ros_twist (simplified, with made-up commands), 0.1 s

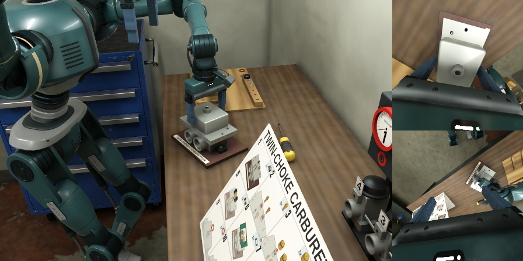R 390 -148 411, 0 0 -100, 0 100 0, 110. L 484 10 108, 0 2 -100, -65 -76 -2, 96. Base. Camera 738 -925 674, -25 80 -54, 96 26 -5

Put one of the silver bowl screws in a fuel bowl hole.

right_twist: {linear: {x: 0.000, y: 0.000, z: 0.000}, angular: {x: 0.00, y: 0.00, z: 0.00}}
right_gripper: {position: 0.110}
left_twist: {linear: {x: -0.001, y: 0.000, z: 0.138}, angular: {x: 0.00, y: 0.00, z: 0.00}}
left_gripper: {position: 0.096}
cmd_vel: {linear: {x: 0.000, y: 0.000}, angular: {z: 0.00}}
